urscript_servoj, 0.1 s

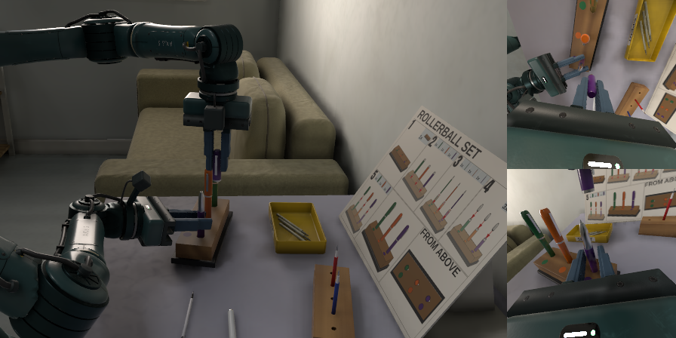R joints 54 14 -97 100 -28 -78 -86, 511 49 79, 96 19 -19, 20 -98 3, 23. L joints 94 12 -86 69 -89 96 -53, 536 39 196, 0 1 -100, 94 -35 0, 15. Torso joints 326. Base. Camera 373 -798 548, 24 89 -39, 97 -25 5
servoj([0.9478, 0.2486, -1.6875, 1.7418, -0.4837, -1.3599, -1.4946]) # right
rq_move(202) # right
servoj([1.6356, 0.2168, -1.4952, 1.2101, -1.5520, 1.6832, -0.9272]) # left
rq_move(221) # left
set_torso([0.326])
set_base([0.000, 0.000, 0.0000])

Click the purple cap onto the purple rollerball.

servoj([1.6147, 0.2863, -1.4958, 1.3537, -1.5478, 1.6769, -0.8526]) # left
rq_move(255) # left
set_base([0.000, 0.000, 0.0001])
